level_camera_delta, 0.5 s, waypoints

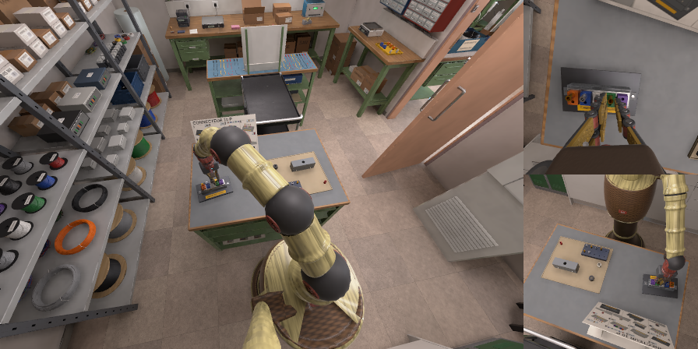R -279 926 545, 1 100 0, 89 -1 46, 15. Base. Camera 1027, 0 85 53, 100 0 0

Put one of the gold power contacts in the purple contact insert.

R515475500500500501500 B501500500
